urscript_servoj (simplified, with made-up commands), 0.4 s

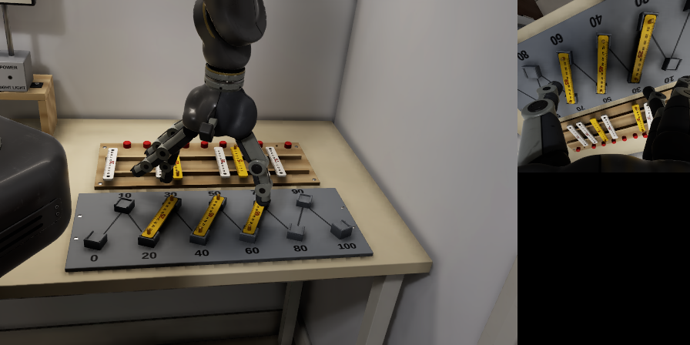R joints 11 36 5 122 -11 26 -114, 499 -43 63, -1 3 -100, -25 97 3, 147, tips 0 -87 177, 30 122 159, 0 83 179, -30 124 157. Torso joints 783. Camera -144 -406 520, 79 35 -50, 45 -89 10
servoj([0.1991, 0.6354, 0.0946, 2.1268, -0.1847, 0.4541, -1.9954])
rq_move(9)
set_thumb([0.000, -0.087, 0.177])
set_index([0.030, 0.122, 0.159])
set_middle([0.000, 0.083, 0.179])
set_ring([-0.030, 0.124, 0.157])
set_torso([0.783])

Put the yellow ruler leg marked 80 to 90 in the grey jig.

servoj([0.1709, 0.6312, 0.1012, 2.1043, -0.1965, 0.4846, -1.9903])
rq_move(59)
set_thumb([0.000, -0.073, 0.176])
set_index([0.030, 0.125, 0.156])
set_middle([0.000, 0.066, 0.178])
